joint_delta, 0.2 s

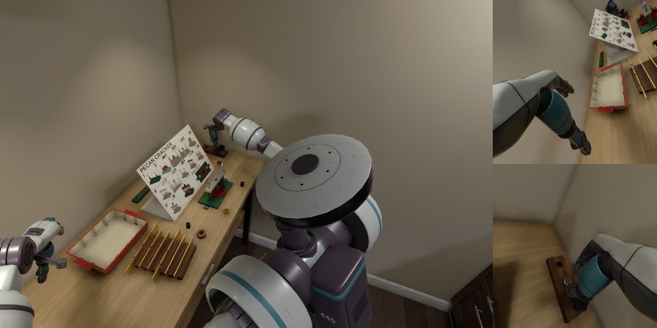R joints 88 38 -43 59 35 -71 36, 976 -488 79, 0 0 -100, 89 -45 0, 23, tips 22 28 153, 22 88 154, 8 54 93. L joints 45 89 -7 119 86 -54 -8, 640 448 281, 27 13 -95, -80 59 -15, 119, tips 21 14 152, 30 -130 154, 6 -130 154. Torso joints 453. Base. Camera -61 406 1011, 51 -59 -63, -73 -68 6

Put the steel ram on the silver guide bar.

R498501500504497502503501t500500500i500500500m500500501 L500499500500500499500500t500500500i500500500m500500500 B500500500
